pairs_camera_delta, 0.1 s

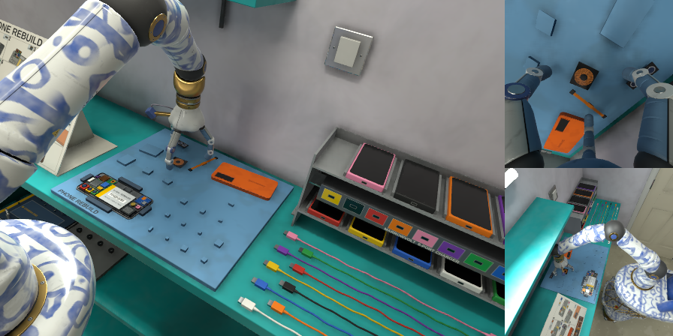R -186 -41 930, -17 80 58, 41 -48 78, 112, tips 0 -68 147, 54 32 147, -53 31 147. Base. Camera 1375, 17 -80 -57

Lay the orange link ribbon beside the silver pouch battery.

position x=+7 y=+2 z=+3 rotation rx=+0.3 ry=-1.6 rz=-1.1 grip=-16 thumb thumb_x=+0 thumb_y=+5 thumb_z=+0 index index_x=-10 index_y=-6 index_z=+0 middle middle_x=+10 middle_y=-6 middle_z=+0 | base forward=+0 left=+0 turn_left=+0.0
